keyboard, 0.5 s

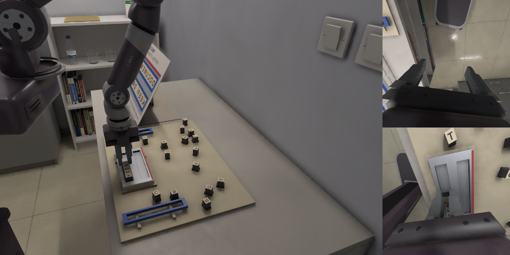R -198 508 654, -1 100 0, 94 1 35, 17. L -555 350 865, 0 100 0, -100 0 -9, 94. Base. Camera 1381, 1 51 86, 100 -2 0

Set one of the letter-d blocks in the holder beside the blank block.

R> d1 r5 z11
